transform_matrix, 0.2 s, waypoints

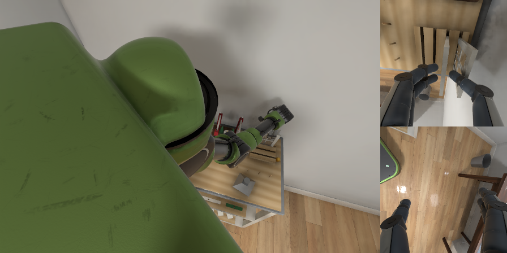R 340 -317 110, 40 -15 -90, 85 -31 43, 126, tips 0 -75 146, 12 74 147, -12 74 147. L 692 402 159, 8 -12 -99, 62 78 -5, 20, tips 0 19 145, 12 -19 146, -12 -18 146. Base. Head 68 55. Camera 61 68 998, 22 54 -82, 93 -38 0
right matrix: 0.344 0.849 0.400 0.340 0.939 -0.311 -0.146 -0.317 0.001 0.426 -0.905 0.110; gripper: 0.126; thumb: 0.000 -0.075 0.146; index: 0.012 0.074 0.147; middle: -0.012 0.074 0.147
left matrix: -0.781 0.620 0.075 0.692 0.610 0.783 -0.123 0.402 -0.135 -0.050 -0.990 0.159; gripper: 0.020; thumb: 0.000 0.019 0.145; index: 0.012 -0.019 0.146; middle: -0.012 -0.018 0.146
base: 0.000 0.000 0.000
head: 1.181 0.952

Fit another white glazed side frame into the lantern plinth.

right matrix: 0.344 0.849 0.400 0.339 0.939 -0.312 -0.146 -0.316 0.001 0.426 -0.905 0.110
left matrix: -0.781 0.620 0.076 0.692 0.610 0.783 -0.123 0.402 -0.135 -0.050 -0.990 0.159; gripper: 0.012; thumb: 0.000 0.015 0.145; index: 0.012 -0.015 0.146; middle: -0.012 -0.014 0.146
